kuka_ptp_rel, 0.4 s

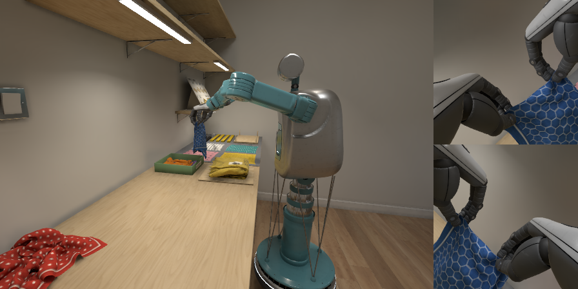R joints 128 28 -115 109 49 -51 96, 589 -41 1072, 31 19 -93, 93 16 34, 0, tips 16 43 122, 21 57 124, 5 58 124. L joints 119 35 -105 110 48 -56 87, 590 67 1072, 31 -19 -93, -93 16 -34, 0, tips 16 -43 122, 21 -58 124, 4 -57 124. Torso joints 269. Base. Camera 251 1206 1220, 19 -96 -22, -98 -20 1

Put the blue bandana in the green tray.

R: PTP_REL {A1 -7.86, A2 2.65, A3 9.94, A4 0.46, A5 -2.00, A6 -6.39, A7 -6.08}
L: PTP_REL {A1 -7.67, A2 1.21, A3 9.59, A4 0.36, A5 -2.05, A6 -5.36, A7 -5.14}
SET_torso({t1 -11.7})
